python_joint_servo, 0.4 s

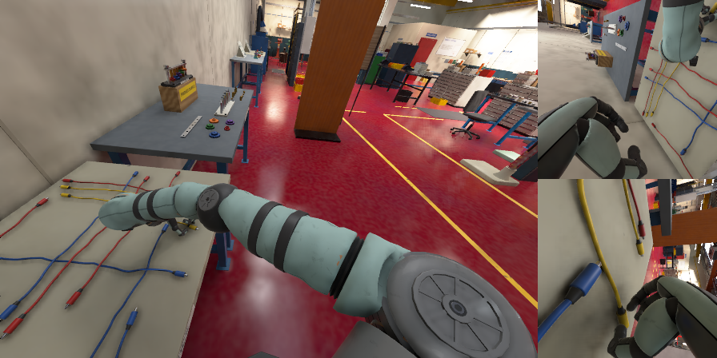R joints 96 6 -109 35 128 -128 136, 564 -110 9, -47 -34 -82, 59 -81 0, 13, tips 14 22 91, 14 58 92, 6 36 63. L joints 86 63 -42 118 96 -117 56, 542 198 309, 33 47 -82, -82 58 0, 12, tips 14 -22 91, 14 -57 92, 5 -36 63. Torso joints 201. Base. Head -38 31. Camera 160 -53 533, 58 -52 -63, -60 -79 11
right.servo_j([1.678, 0.103, -1.894, 0.614, 2.233, -2.232, 2.377])
right.gripper.move(0.013)
right.move_thumb(0.014, 0.022, 0.091)
right.move_index(0.014, 0.058, 0.092)
right.move_middle(0.006, 0.036, 0.063)
left.servo_j([1.500, 1.108, -0.735, 2.057, 1.678, -2.050, 0.985])
left.gripper.move(0.012)
left.move_thumb(0.014, -0.022, 0.091)
left.move_index(0.014, -0.057, 0.092)
left.move_middle(0.005, -0.036, 0.063)
torso.move(0.201)
base.move(0.000, 0.000, 0.000)
head.move(-0.656, 0.541)

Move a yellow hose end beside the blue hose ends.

right.servo_j([1.660, 0.077, -1.894, 0.562, 2.212, -2.220, 2.350])
right.move_middle(0.006, 0.036, 0.062)
left.move_middle(0.005, -0.036, 0.062)
